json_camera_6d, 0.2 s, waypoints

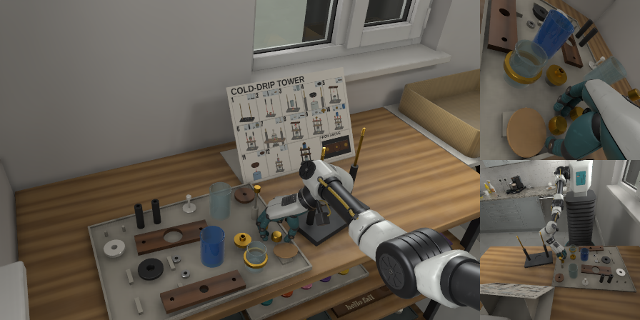R 95 199 1082, -9 80 60, -98 -17 8, 40, tips 14 20 124, 23 75 125, 6 74 125, -10 41 66, -21 39 60. Base. Camera 825, 4 -80 -60
{"arm": {"position": [0.095, 0.199, 1.082], "rotation": [-0.169, 0.581, -0.797, -0.982, -0.173, 0.082], "gripper": 0.040, "thumb": [0.014, 0.020, 0.124], "index": [0.023, 0.075, 0.125], "middle": [0.006, 0.074, 0.125], "ring": [-0.010, 0.041, 0.066], "little": [-0.021, 0.039, 0.060]}, "base": [0.000, 0.000, 0.000]}

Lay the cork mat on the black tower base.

{"arm": {"position": [0.095, 0.203, 1.076], "rotation": [-0.168, 0.579, -0.798, -0.981, -0.174, 0.081], "gripper": 0.040, "thumb": [0.015, 0.019, 0.125], "index": [0.023, 0.074, 0.125], "middle": [0.007, 0.074, 0.125], "ring": [-0.010, 0.041, 0.066], "little": [-0.022, 0.039, 0.060]}, "base": [0.000, 0.000, -0.001]}
